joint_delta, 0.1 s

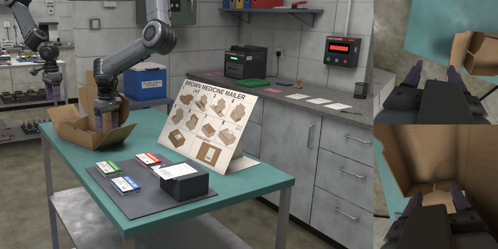R joints -26 31 -85 100 47 -57 -46, -76 -96 82, 0 0 -100, 100 -2 0, 72. L joints -29 65 -83 121 36 -49 48, -68 273 153, 0 0 -100, -17 -99 0, 64. Torso joints 756. Base. Camera -1092 -1242 560, 77 56 -29, 59 -81 1

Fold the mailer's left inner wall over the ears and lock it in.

R499500505493488501507499 L500512525467440530620500 B500500500
